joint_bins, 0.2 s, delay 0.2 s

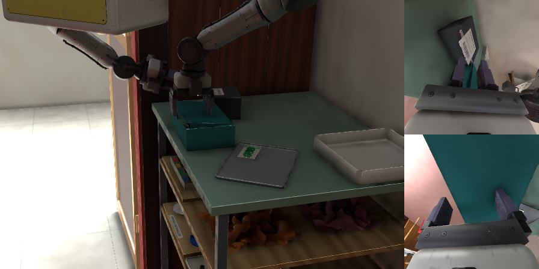R joints 78 15 -124 105 67 -56 -125, 366 -30 86, -3 3 -100, 71 -71 -4, 89. L joints 55 42 -105 91 -98 -21 44, 515 107 110, 55 -79 -27, -22 -45 86, 26. Torso joints 477. Base. Camera -815 -748 563, 80 46 -37, 50 -86 1

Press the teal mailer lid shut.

128 128 129 127 131 129 125 245 128 128 128 128 128 128 128 72 128 128 128 128
